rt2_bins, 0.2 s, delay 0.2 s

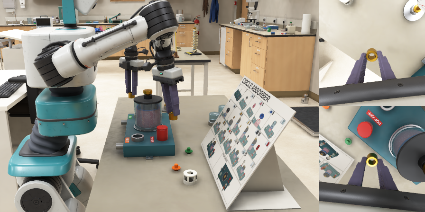R 418 -15 129, 16 2 -99, -44 89 -6, 30. L 285 443 95, -3 5 -100, 64 -77 -6, 30. Base. Camera 214 -1178 506, 12 95 -29, 99 -13 -1

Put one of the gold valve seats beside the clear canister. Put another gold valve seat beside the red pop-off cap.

0 88 118 132 124 127 110 210 132 83 131 132 132 128 212 128 128 128
